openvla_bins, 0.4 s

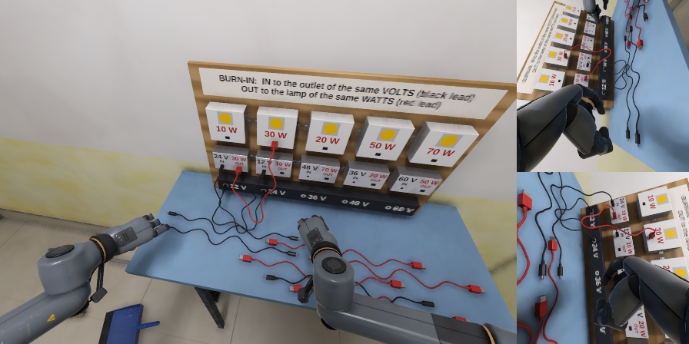R 171 176 646, 49 20 85, -49 -74 45, 12, tips 18 27 107, 26 66 109, 6 44 75, -13 40 67. L -310 167 655, -15 7 99, -88 45 -17, 12, tips 17 -26 108, 26 -66 109, 6 -43 75, -13 -40 67. Base. Camera 726, 0 -70 -72

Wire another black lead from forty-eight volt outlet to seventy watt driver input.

128 128 128 128 128 128 32 128 128 128 128 128 128 128 128 128 128 128 128 128 128 128 128 128 128 32 128 128 128 128 128 128 128 128 128 128 128 128 128 128 166
